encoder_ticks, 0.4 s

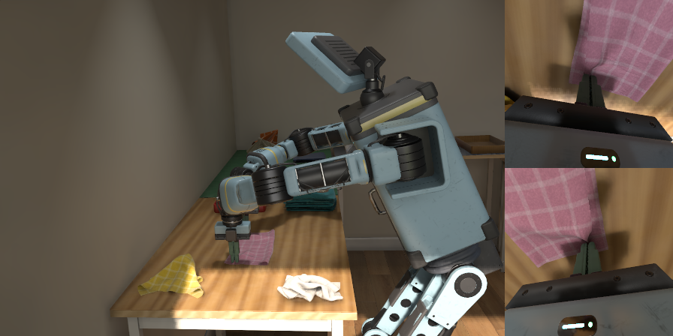R joints 98 42 -95 86 79 -73 -43, 539 -258 794, 1 1 -100, 100 -1 1, 1. L joints 104 4 -105 66 87 -71 -27, 539 0 794, 0 0 -100, -100 1 0, 2. Torso joints 432. Base. Camera 278 1466 1430, 12 -97 -22, -99 -11 -6
3165,2526,971,3029,2949,1212,1555,1,3233,2096,848,2800,3043,1235,1741,2,432,0,0,2048

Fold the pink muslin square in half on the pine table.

3163,2519,973,3013,2950,1214,1552,16,3230,2090,851,2783,3045,1234,1734,17,431,0,0,2048
